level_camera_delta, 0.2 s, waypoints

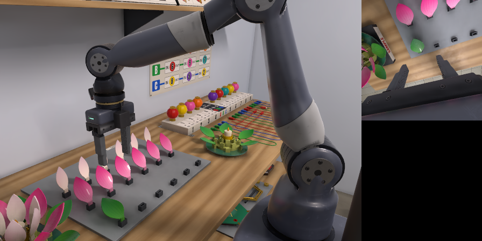R -147 332 657, 5 100 -2, 56 -1 83, 67. Base. Camera 525, 1 34 94, 100 -4 0

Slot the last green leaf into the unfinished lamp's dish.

R490553490499497501500 B500500500
